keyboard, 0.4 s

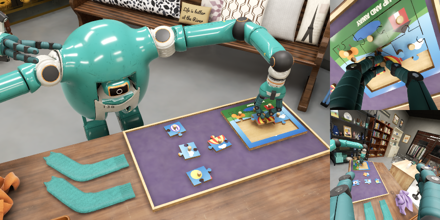R -323 434 752, 98 12 -13, -8 -36 -93, 126, tips 0 -75 146, 12 74 147, -12 74 147. L 367 817 923, -5 100 1, 97 5 -23, 2, tips 0 9 145, 12 -11 146, -12 -8 146. Base. Camera 873, -1 65 76, 100 2 0

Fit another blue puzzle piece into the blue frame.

L> d1 f5 s1 q2 x2 thumb 0 0 1 middle 0 0 1
